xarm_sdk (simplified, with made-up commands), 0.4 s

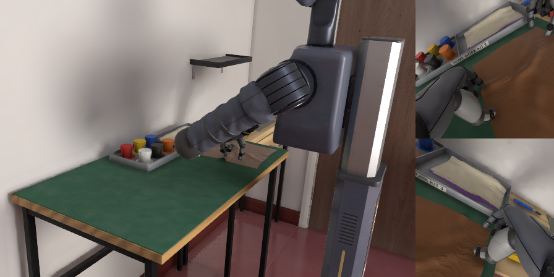R 465 -361 30, 0 20 -98, 100 -1 0, 28, tips 15 17 125, 15 77 125, 6 44 74, -10 41 66, -21 39 59. L 358 -155 25, -1 -20 -98, -100 1 1, 28, tips 15 -17 124, 15 -77 125, 6 -44 74, -10 -40 66, -22 -39 59. Base. Camera -226 1129 541, 45 -84 -31, -87 -49 5
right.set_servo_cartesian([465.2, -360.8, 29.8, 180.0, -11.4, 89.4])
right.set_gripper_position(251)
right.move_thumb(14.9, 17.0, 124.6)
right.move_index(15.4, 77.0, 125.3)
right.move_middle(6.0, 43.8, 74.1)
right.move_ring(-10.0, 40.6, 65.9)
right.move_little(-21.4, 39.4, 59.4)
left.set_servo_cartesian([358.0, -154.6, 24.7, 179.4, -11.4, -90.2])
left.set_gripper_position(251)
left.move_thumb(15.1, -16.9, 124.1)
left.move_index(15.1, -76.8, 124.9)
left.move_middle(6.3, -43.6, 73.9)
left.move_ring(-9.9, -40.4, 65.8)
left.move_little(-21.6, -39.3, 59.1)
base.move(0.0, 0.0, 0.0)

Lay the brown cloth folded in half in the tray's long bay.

right.set_servo_cartesian([426.8, -362.1, 31.5, 180.5, -11.4, 89.3])
right.set_gripper_position(274)
right.move_thumb(14.9, 15.0, 124.5)
right.move_index(15.3, 78.3, 125.2)
right.move_middle(6.0, 43.7, 73.6)
right.move_ring(-10.1, 40.7, 65.3)
right.move_little(-21.2, 39.4, 59.4)
left.set_servo_cartesian([360.7, -154.9, 24.4, 179.4, -11.4, -90.2])
left.set_gripper_position(271)
left.move_thumb(15.2, -15.0, 124.3)
left.move_index(15.1, -77.8, 124.9)
left.move_middle(6.3, -43.6, 74.1)
left.move_ring(-9.9, -39.7, 65.6)
left.move_little(-21.4, -39.2, 59.3)
